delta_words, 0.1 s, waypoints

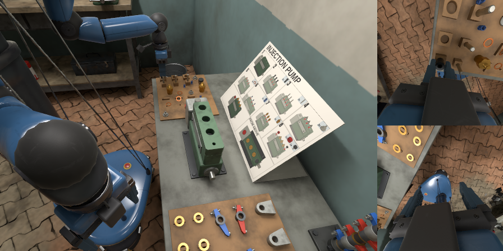R -136 409 124, 0 100 0, -56 0 -83, 94. L -110 536 832, 0 100 0, 17 0 -99, 24. Base. Camera 590, 2 74 67, 100 -3 0

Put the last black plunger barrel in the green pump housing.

R up 1 tipaway 0 L up 40 near 10 tipaway 0 close 5 B500500500
